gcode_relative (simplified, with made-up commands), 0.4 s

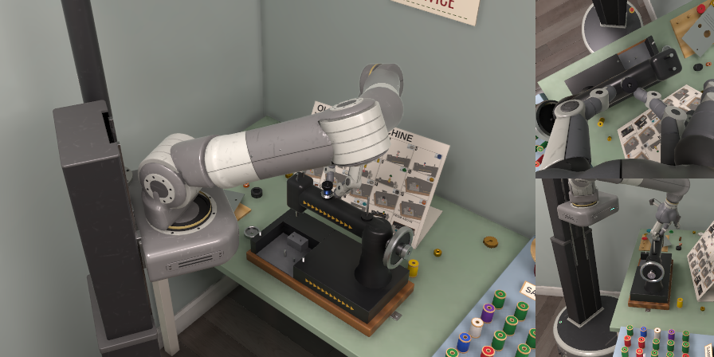R 458 102 293, -35 2 -94, 0 100 2, 30, tips 0 -27 176, 30 124 157, 0 26 178, -30 122 159. Base. Camera -83 -1069 1321, 24 75 -62, 95 -32 -2

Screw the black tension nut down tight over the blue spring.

G91 G1 X-9.0 Y4.1 Z0.3 A0.0 B0.0 C0.0 S27.7
M100 (middle) 0.0 1.7 0.6
